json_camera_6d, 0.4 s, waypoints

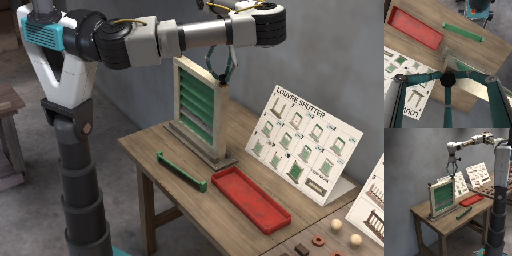R 113 -184 1735, 0 83 56, -54 -48 70, 29, tips 0 -21 199, 17 11 199, -18 10 199. Base. Camera 1206, 0 -83 -56
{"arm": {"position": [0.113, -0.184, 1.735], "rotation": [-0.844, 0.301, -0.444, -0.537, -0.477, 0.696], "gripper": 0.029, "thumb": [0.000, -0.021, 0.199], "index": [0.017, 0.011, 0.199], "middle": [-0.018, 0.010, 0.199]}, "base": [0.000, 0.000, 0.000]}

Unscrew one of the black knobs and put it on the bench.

{"arm": {"position": [0.113, -0.183, 1.734], "rotation": [0.046, 0.561, -0.827, -0.999, 0.021, -0.041], "gripper": 0.013, "thumb": [0.000, -0.010, 0.196], "index": [0.004, 0.001, 0.194], "middle": [0.001, -0.001, 0.192]}, "base": [0.000, 0.000, 0.000]}
